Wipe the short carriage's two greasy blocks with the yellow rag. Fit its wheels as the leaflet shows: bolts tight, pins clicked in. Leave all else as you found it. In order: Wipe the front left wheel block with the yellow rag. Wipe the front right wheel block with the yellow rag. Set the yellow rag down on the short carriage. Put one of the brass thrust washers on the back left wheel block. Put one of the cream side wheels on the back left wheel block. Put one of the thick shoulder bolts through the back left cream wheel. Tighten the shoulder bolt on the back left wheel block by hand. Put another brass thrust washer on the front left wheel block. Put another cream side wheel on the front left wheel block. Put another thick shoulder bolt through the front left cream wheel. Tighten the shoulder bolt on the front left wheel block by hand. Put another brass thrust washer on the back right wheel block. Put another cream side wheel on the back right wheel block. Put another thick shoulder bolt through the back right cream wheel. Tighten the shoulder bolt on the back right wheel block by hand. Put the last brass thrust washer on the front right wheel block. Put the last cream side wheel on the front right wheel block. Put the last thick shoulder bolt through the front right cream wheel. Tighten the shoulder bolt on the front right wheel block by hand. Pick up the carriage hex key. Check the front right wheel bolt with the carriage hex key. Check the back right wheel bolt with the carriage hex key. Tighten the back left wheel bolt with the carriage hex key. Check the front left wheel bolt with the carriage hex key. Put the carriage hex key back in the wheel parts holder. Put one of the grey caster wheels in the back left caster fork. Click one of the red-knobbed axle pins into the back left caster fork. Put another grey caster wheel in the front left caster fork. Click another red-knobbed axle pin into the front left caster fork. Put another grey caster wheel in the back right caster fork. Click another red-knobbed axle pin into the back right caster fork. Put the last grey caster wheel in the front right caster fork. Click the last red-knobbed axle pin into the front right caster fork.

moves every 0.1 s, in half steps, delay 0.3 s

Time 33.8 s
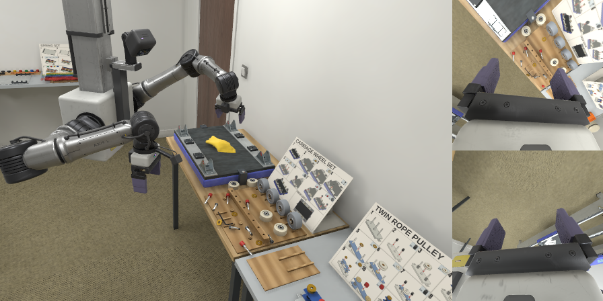C528 R448634448500600500479500402094e375608430 L516623564517593534589501454094e469580625

B513486444
B511488452
B510491461
B508494471
B505496481
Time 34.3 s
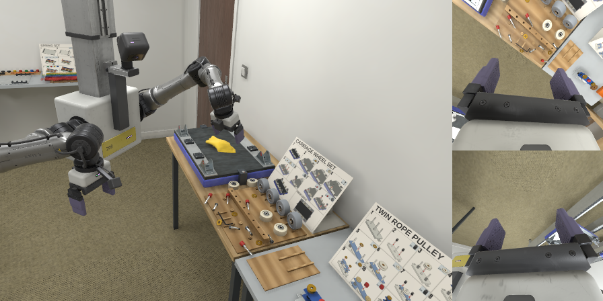C528 R420634422500600500457500410094e343608422 L513623518524593529575501434094e482580588

B502498491
hold
hold
hold
hold
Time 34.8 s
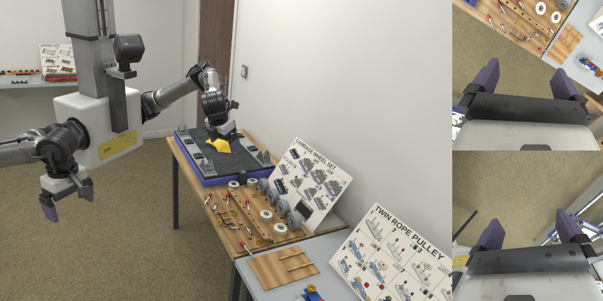C528 R410634416500600500450500414094e331608422 L510623504527593527570501428094e485580573

hold
hold
hold
L508512512496488499500
L517526528492474501500
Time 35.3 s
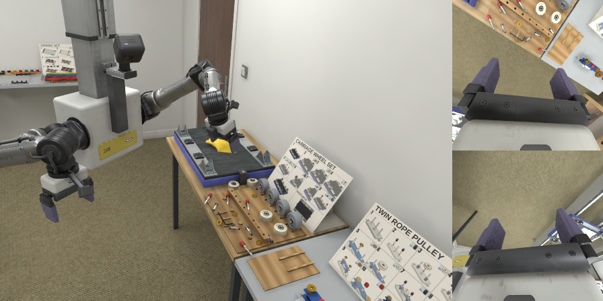C528 R410634416500600500450500414094e331608422 L510623505527593527570500429094e485580573

L532544548487456502500
L541558564483438503500e538518562
L549570576483426503500e540522572
L551574580483422503500e540528574
L552576583487420504500e536534571
